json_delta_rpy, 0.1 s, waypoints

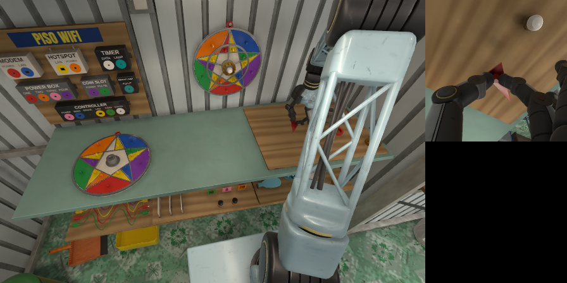R 615 -320 106, 0 0 -100, -87 -49 0, 6, tips 0 -16 175, 30 101 174, 0 13 178, -30 101 174. Base. Camera 18 188 723, 65 -13 -75, -19 -98 0

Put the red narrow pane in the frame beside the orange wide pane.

{"arm": {"position": {"x": -1.2, "y": 84.4, "z": 5.6}, "rotation": {"roll": 0.1, "pitch": 0.5, "yaw": 21.0}, "grip": 0.00, "thumb": {"thumb_x": 0.0, "thumb_y": 13.6, "thumb_z": -6.2}, "index": {"index_x": 0.0, "index_y": -6.4, "index_z": 1.9}, "middle": {"middle_x": 0.0, "middle_y": -21.8, "middle_z": -10.3}, "ring": {"ring_x": 0.0, "ring_y": -1.5, "ring_z": 0.9}}}
